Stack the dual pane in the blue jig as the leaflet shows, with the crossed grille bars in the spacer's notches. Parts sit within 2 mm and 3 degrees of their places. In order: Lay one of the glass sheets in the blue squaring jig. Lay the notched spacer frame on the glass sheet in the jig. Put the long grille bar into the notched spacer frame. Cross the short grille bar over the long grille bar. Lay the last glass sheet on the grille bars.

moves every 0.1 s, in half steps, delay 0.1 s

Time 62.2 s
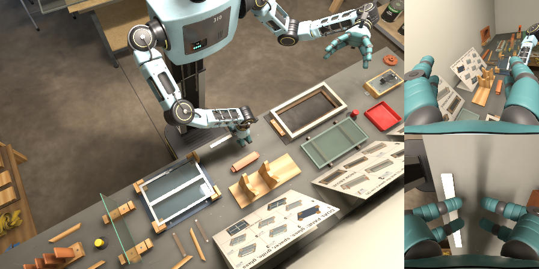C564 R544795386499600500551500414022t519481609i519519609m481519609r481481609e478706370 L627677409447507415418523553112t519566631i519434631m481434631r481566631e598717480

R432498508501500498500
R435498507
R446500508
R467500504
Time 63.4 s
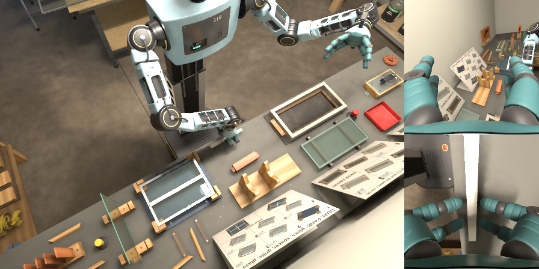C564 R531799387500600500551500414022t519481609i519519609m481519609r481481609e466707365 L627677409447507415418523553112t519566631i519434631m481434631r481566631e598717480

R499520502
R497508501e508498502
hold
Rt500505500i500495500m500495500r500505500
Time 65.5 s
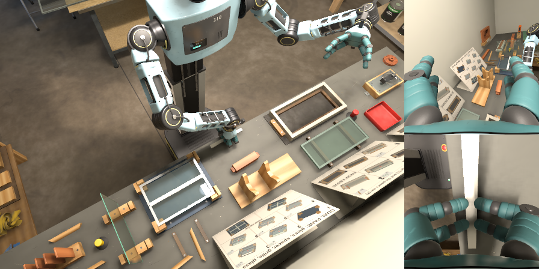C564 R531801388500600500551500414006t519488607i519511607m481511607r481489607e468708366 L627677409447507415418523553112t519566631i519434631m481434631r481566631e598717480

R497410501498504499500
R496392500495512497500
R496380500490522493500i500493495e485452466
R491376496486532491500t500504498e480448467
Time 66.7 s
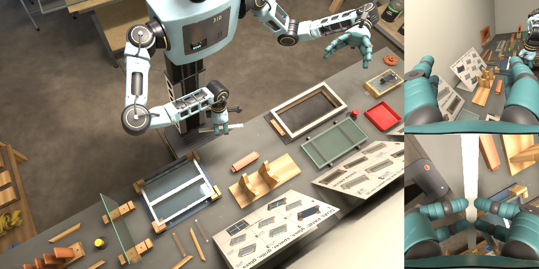C564 R518749373512597479502479402006t519488608i519511608m481511607r481489607e443686353 L627677409447507415418523553112t519566631i519434631m481434631r481566631e598717480

R412488399498544490500e388472523
R410496399499544493500
R410498399502544496500
R410502399503544499500
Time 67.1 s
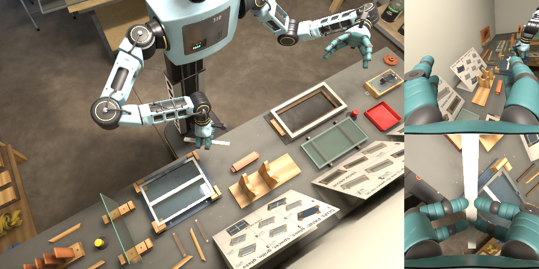C564 R503746355512596474474478406006t519488608i519511608m481511607r481489607e422681357 L627677409447507415418523553112t519566631i519434631m481434631r481566631e598717480

R412508399504544500500
R416522401505544503500
R419538405507544503500
R427560415508544506500
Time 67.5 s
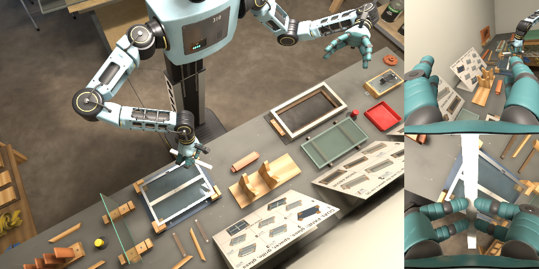C564 R485748335504597476446482418006t519488608i519511608m481511607r481489607e409678363 L627677409447507415418523553112t519566631i519434631m481434631r481566631e598717480

R435578426509544509500e518512491
R452596442507544512500
R465608457507542514500
R479612475507540514500
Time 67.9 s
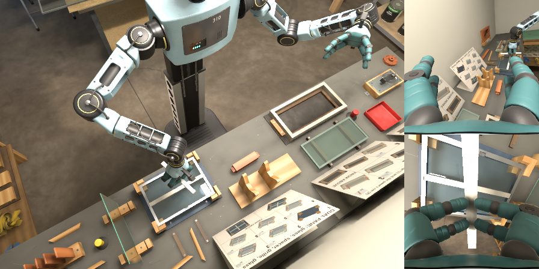C564 R474761323494598482428483432006t519489608i519511607m481511607r481489607e411680362 L627677409447507415418523553112t519566631i519434631m481434631r481566631e598717480

R488606488505536513500
R495590497502526510500
R498570504500514504500
R500542504499506502500
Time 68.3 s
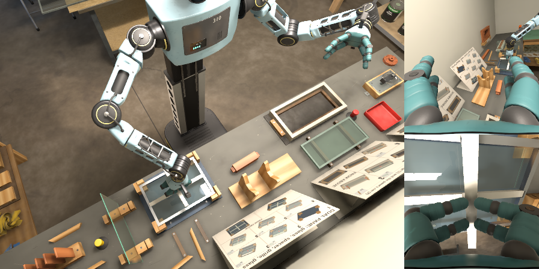C564 R471782319482598489416479451006t519489608i519511607m481511607r481489607e423690359 L627677408447507415418523553112t519566631i519434631m481434631r481566631e598717480

hold
hold
hold
hold
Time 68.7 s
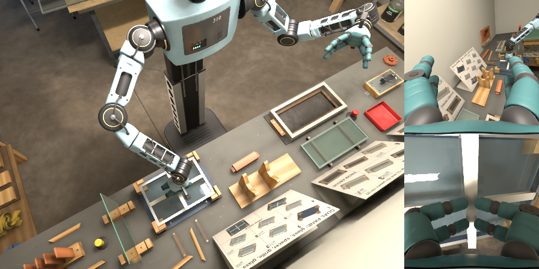C564 R471785319482598489415479452006t519489608i519511607m481511607r481489607e424692359 L627677409447507415418523553112t519566631i519434631m481434631r481566631e598717480

hold
R501500503
hold
hold
R499498502
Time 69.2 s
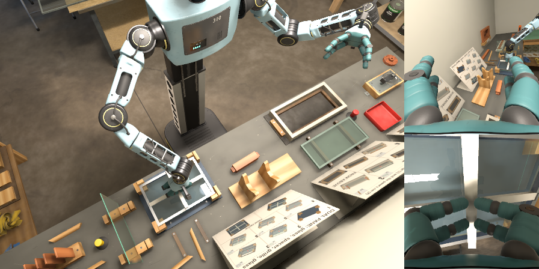C564 R471785319482598489415479452006t519489608i519511607m481511607r481489607e425692358 L627677409447507415418523553112t519566631i519434631m481434631r481566631e598717480

hold
R499498502
hold
R497500501501500498500
R496502498502500496500
R497508496500500496500
R499512497
R500512500501500498500
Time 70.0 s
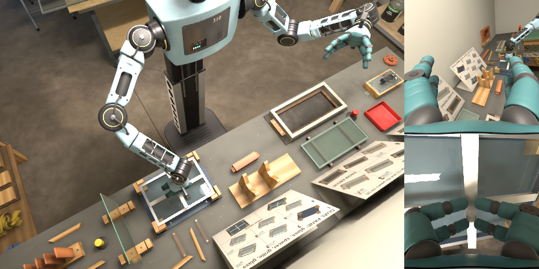C564 R471786319483598490415480452006t519489608i519511607m481511607r481489607e424692359 L627677409447507415418523553112t519566631i519434631m481434631r481566631e598717480

R501508503502500496500
R502506505505500489500
R500506504511500481500
R497508501514500475500
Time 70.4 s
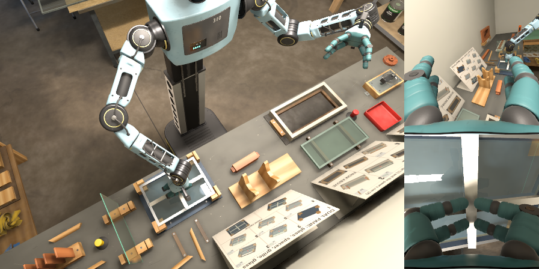C564 R472788319486599491414483451006t519489608i519511607m481511607r481489607e424693359 L627677409447507415418523553112t519566631i519434631m481434631r481566631e598717480

R496510500514500474500
R497510501509500480500
R497504501505500489500
hold
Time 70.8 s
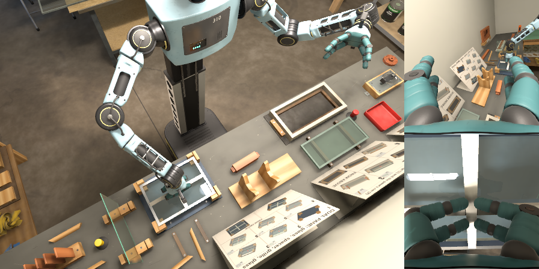C564 R472790319500600499413500451006t519488608i519511607m481511607r481489607e421693360 L627677409447507415418523553112t519566631i519434631m481434631r481566631e598717480

R499500502
hold
hold
Rt500502498i500496497m500497498r500504497
Rt500501500i500501500m500501500r500501500
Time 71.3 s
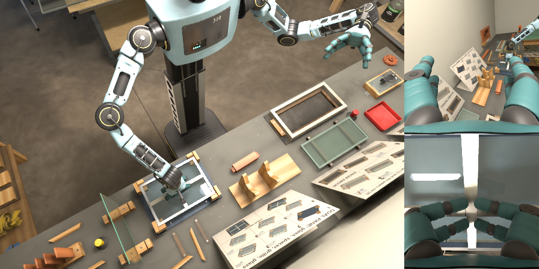C564 R472790319502600500413502451006t519488608i519511607m481511607r481489607e421693361 L627677409447507415418523553112t519566631i519434631m481434631r481566631e598717480

Rt500498500i500502500m500502500r500498500
Rt500496500i500503500m500503500r500496500
Ri500504500m500503500
Rt500497501i500503501m500503501r500497501
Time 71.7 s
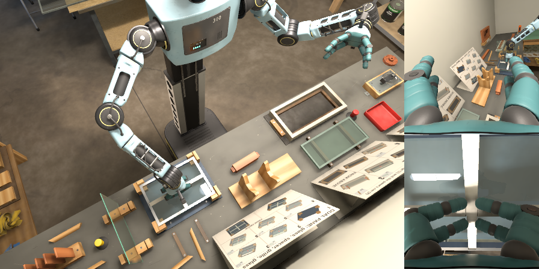C564 R472790319502600500413502451010t519486608i519513608m481513607r481486608e421693361 L627677409447507415418523553112t519566631i519434631m481434631r481566631e598717480

Ri500503501r500498501
Rm500502501
R498492499r500499501
R495478496m500501501
R494466493494500499500e486478498
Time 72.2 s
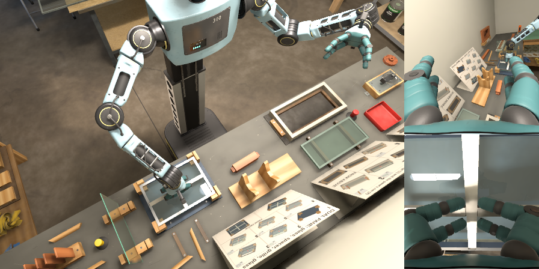C564 R472790319502600500413502451016t519484609i519516608m481516608r481484609e421693361 L627677409447507415418523553112t519566631i519434631m481434631r481566631e598717480

R494462493486500498500
R493460490476500495500
R493456492468500494500
R493452490461500493500
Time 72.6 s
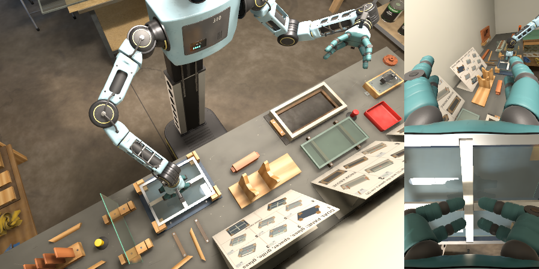C564 R471784317503600492413499451016t519484609i519516608m481516609r481484609e417689361 L627677409447507415418523553112t519566631i519434631m481434631r481566631e598717480

R493448490460500492500
R494446489458500491500
R494444489458500491500
R493440486457500493500
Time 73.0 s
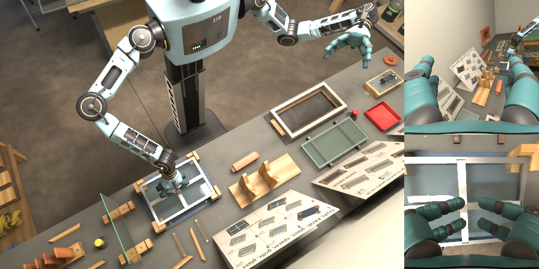C564 R470773314508593464413489452016t519484609i519516608m481516609r481484609e406684366 L627677409447507415418523553112t519566631i519434631m481434631r481566631e598717480

R493436486457500493500
R492430483457500493500
R491422481457500493500
R490414478457500493500
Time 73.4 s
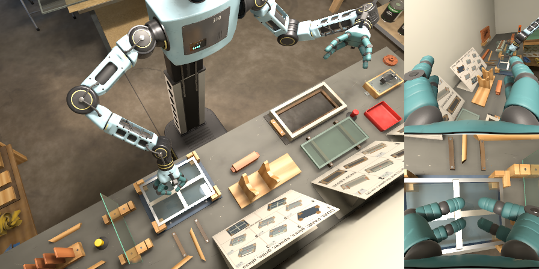C564 R469761311511580441412480457016t519484609i519516608m481516609r481484609e400680371 L627677409447507415418523553112t519566631i519434631m481434631r481566631e598717480

R489408475459500494500
R489408473464500496500
R489418475470500497500
R492438483478500499500
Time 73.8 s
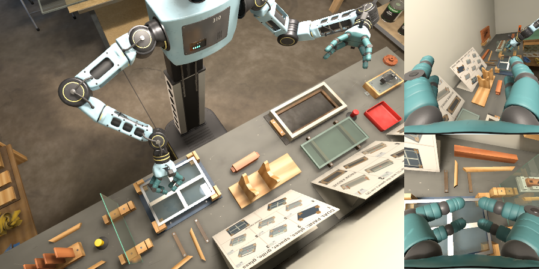C564 R467746306513565426411474461016t519484609i519516608m481516609r481484609e396677374 L627677409447507415418523553112t519566631i519434631m481434631r481566631e598717480

R495466491
hold
hold
hold
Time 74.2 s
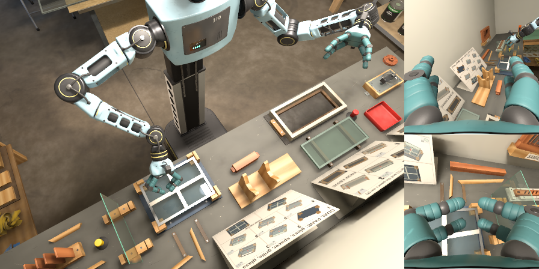C564 R467738304514558420411471464016t519484609i519516608m481516609r481484609e395675375 L627677409447507415418523553112t519566631i519434631m481434631r481566631e598717480

hold
Rt500498503i500502503m500502503r500498503
Rt500488514i500512514m500512514r500488514
Rt500472521i500530522m500530521r500470521
Rt500461518i500542519m500542518r500458518
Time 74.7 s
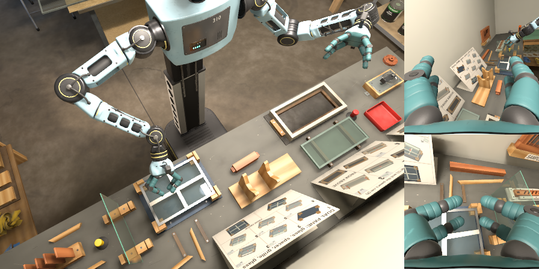C564 R467738304513558420411471464030t519476618i519523617m481523617r481477617e395675375 L627677409447507415418523553112t519566631i519434631m481434631r481566631e598717480

Rt500464509i500537510m500537510r500463510
Rt500478501
Rt500490499i500511499m500511499r500489499
hold
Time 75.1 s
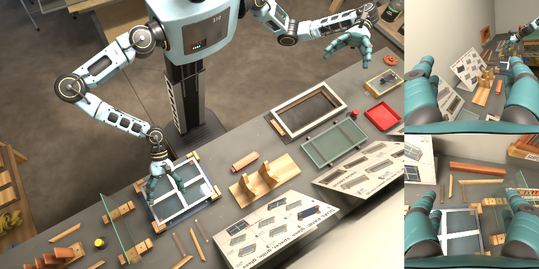C564 R467738304513558420411471464111t519435631i519564632m481564632r481436632e395675375 L627677409447507415418523553112t519566631i519434631m481434631r481566631e598717480

hold
B500497500
B498488500
B496475499
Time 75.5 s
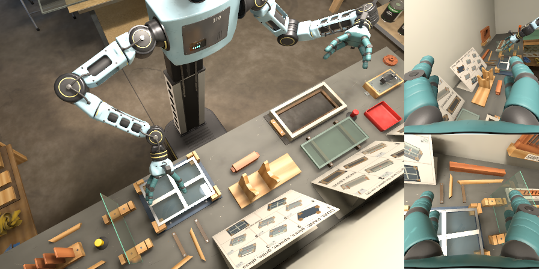C564 R466738303513558420411471464111t519434631i519566631m481566631r481434631e394675375 L626678408447507415418523553112t519566631i519434631m481434631r481566631e598717480

B495463499
B494454499
R486504496 B493447499
B493444498
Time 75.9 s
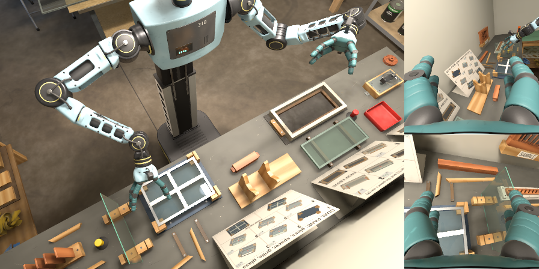C564 R449738297513558420411471464111t518434631i519566631m481566631r481434631e380675370 L610677401447507415418523553112t519566631i519434631m481434631r481566631e584717474

B493445498
B493449499
B494455499
B495465499
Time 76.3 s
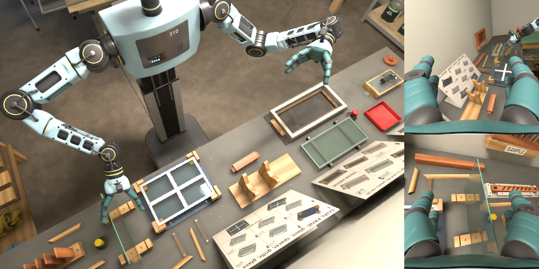C564 R424739286513558420411471465111t519434631i519566631m481566631r481434631e353675359 L585677390447507416419523553112t519566631i519434631m481434631r481566631e557717462

B497477499
B499490500
hold
hold
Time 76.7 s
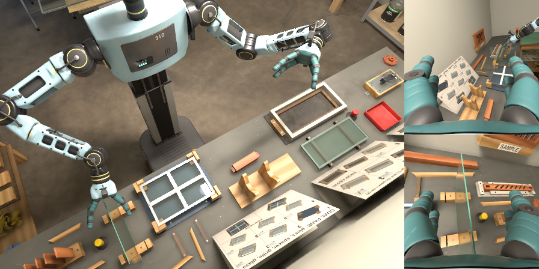C564 R418739284513558420411471465111t519434631i519566631m481566631r481434631e348675357 L579677388447507416419523553112t519566631i519434631m481434631r481566631e552717460

hold
hold
hold
hold
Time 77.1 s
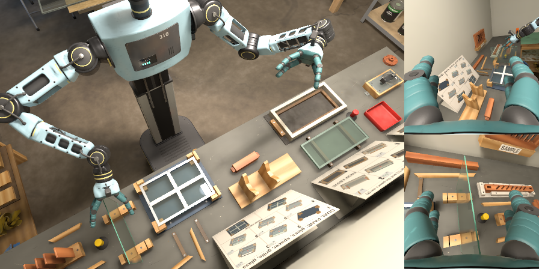C564 R419738285513558420411471465111t519434631i519566631m481566631r481434631e348675357 L580677388447507416419523553112t519566631i519434631m481434631r481566631e552717460

hold
hold
hold
hold
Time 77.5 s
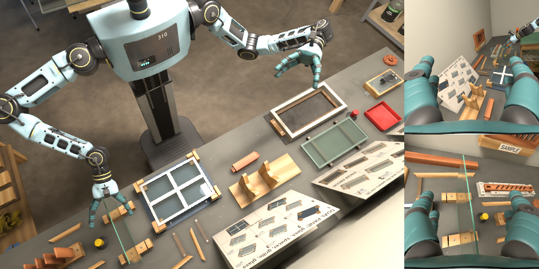C564 R419738284513558420411471465111t519434631i519566631m481566631r481434631e348675357 L580677388447507416419523553112t519566631i519434631m481434631r481566631e552717460

hold
R498502490502500501500t500505500i500496500m500495500r500505500
R500504480506500501500t500512500i500488500m500487500r500512500
R501504478513500501500t500512500r500512500
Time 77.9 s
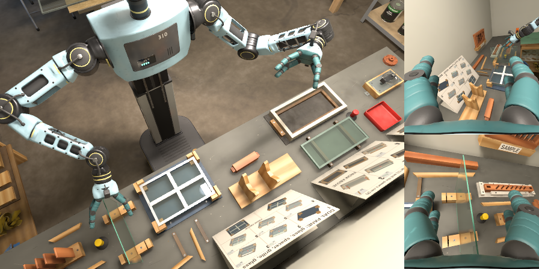C564 R419739284513559420411471465110t519437631i519564631m481563631r481437631e348675357 L580677388447507416419523553112t519566631i519434631m481434631r481566631e552717460

R501500487519500502500t500511500i500489500m500488500r500512500
R501498494522500504500t500511500i500490500m500489500r500511500
R499498497525500503500t500511500i500489500m500488500r500512500
R499498497525500503500t500511500i500490500m500488500r500511500
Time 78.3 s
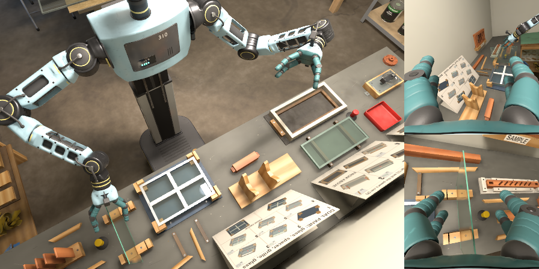C564 R419739281511568428412474461081t519452631i519550632m481548631r481452631e349675355 L580677388447507416419523553112t519566631i519434631m481434631r481566631e552717460

R499498497525500503500t500511500i500490500m500489500r500511500
R501496498525500503500t500511500i500490500m500488500r500512500
R501496498524500505500t500512500i500489500m500488500r500512500
R500498500524500505500t500512500i500489500m500488500r500512500
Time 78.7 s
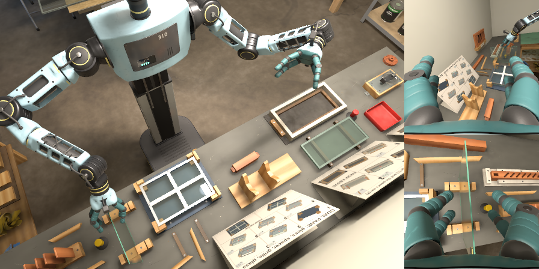C564 R419740280510579439412479458055t519466632i519538632m481535631r481465631e351675353 L580677388447507416419523553112t519566631i519434631m481434631r481566631e552717460

R500498500525500503500t500513500i500488500m500488500r500512500
R498498499525500503500t500513500i500487500m500487500r500513500
R499498497525500503500t500506500i500487500m500489500r500511500
R499498497524498505500t500505499i500493499m500494499r500506499
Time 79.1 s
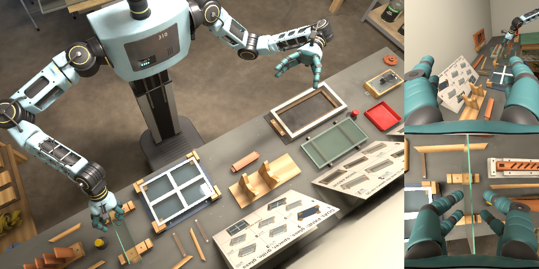C564 R419740280508588452412484455025t519482632i519524632m481520631r481479631e353676351 L580677388447507416419523553112t519566631i519434631m481434631r481566631e552717460

R501498498524500505500i500493499m500496499r500504499
R500496500525500503500t500505498i500495498m500495498r500505498
R500498500525500503500t500501500i500497500m500499500r500502500
R500498500525500503500t500503499i500495498m500495498r500505498
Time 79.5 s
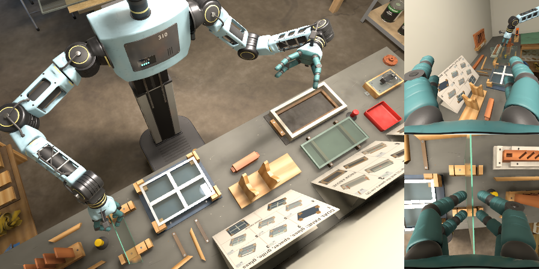C564 R419740280507594467413489452013t519486630i519516631m481514630r481485630e357676348 L580677388447507416419523553112t519566631i519434631m481434631r481566631e552717460

R501498498524500505500t500506498i500489496m500490496r500510496
R499498497524500505500t500499501i500500501m500501501r500499501
R498498499524500505500r500496502
R498498499524500505500
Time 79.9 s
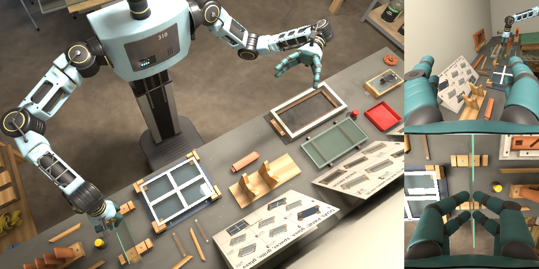C564 R419740279504598482413495451006t519488630i519511630m481510629r481490629e362678344 L580677388447507416419523553112t519566631i519434631m481434631r481566631e552717460

R500498500522500504500i500503501
R501500498521500503500t500499500
R499500497519500502500
R500500491513500501500
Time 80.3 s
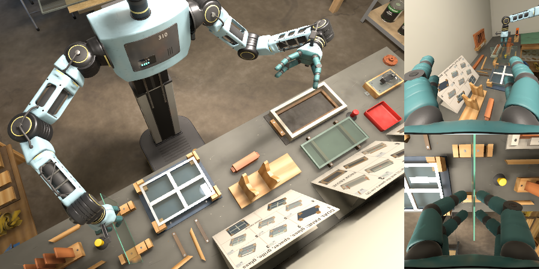C564 R420740279503600497413501450013t519485631i519515631m481514631r481486631e368679340 L580677388447507416419523553112t519566631i519434631m481434631r481566631e552717460

R500502485
hold
hold
R500500500
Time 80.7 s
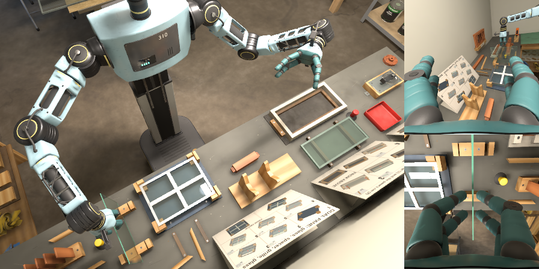C564 R420740277502600501413503450013t519485631i519515631m481514631r481485631e373679338 L580677388447507416419523553112t519566631i519434631m481434631r481566631e552717460

hold
hold
R498518499
R496536498e511506496
R496544498500498500500
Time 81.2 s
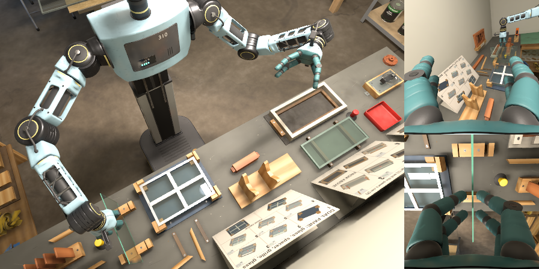C564 R420742277502600501413502450013t519485631i519515631m481514631r481485631e373680338 L580677388447507416419523553112t519566631i519434631m481434631r481566631e552717460

R497536501
R499522502
hold
hold
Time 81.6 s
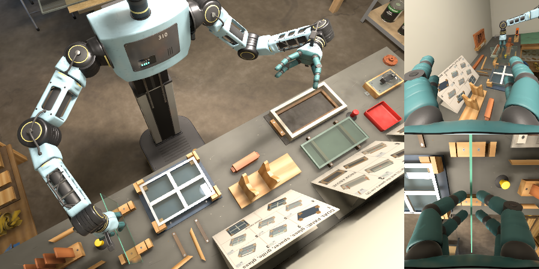C564 R420748276502600501414502450013t519485631i519515631m481514631r481485631e375681338 L580677388447507416419523553112t519566631i519434631m481434631r481566631e552717460

Rt500505500i500494500m500495500r500504500
hold
Rt500505500m500495500r500504500
Rt500505500i500494500m500495500r500504500
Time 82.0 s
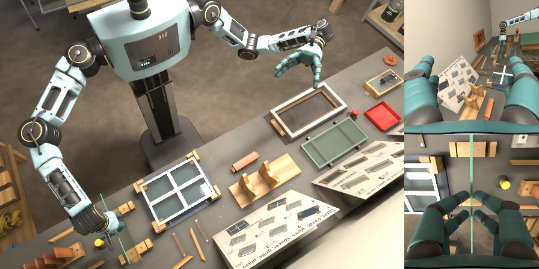C564 R420748276502600501414502450004t519490631i519510631m481510631r481489631e375681338 L580677388447507416419523553112t519566631i519434631m481434631r481566631e552717460

Rt500505500i500494500m500495500r500504500
Rt500503500m500495500r500504500
Rt500502499i500498499m500499499r500501500
Rt500513493i500480489m500482490r500517491
Rt500524485i500465475m500467476r500533477
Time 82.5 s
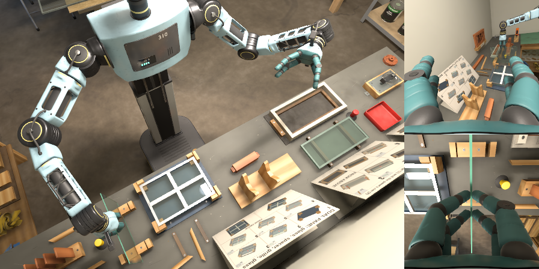C564 R420748276502600501414502450000t519492632i519508632m481508632r481491631e375681338 L580677388447507416419523553112t519566631i519434631m481434631r481566631e552717460

Rt500531477i500457461m500458463r500541464
Rt500530479i500458462m500459464r500540466
Rr500539466
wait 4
R498496504
hold
hold
R498478504
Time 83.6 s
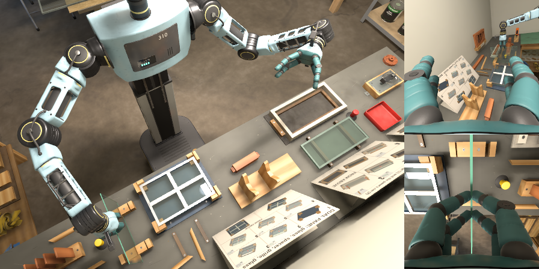C564 R420749276502600501414502449000t519494630i519506631m481506630r481494630e374681338 L580677388447507416419523553112t519566631i519434631m481434631r481566631e552717460

R498456504
R498426504
R498402504
R501382503
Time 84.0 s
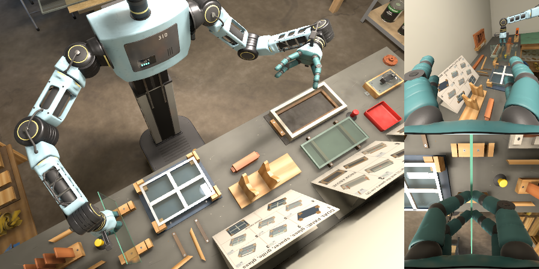C564 R419740276502600501414502449000t519494630i519506631m481506630r481494630e373679338 L580677388447507416419523554112t519566631i519434631m481434631r481566631e552717460

R501372503
R499366502
R499364502e512454493
R498364504
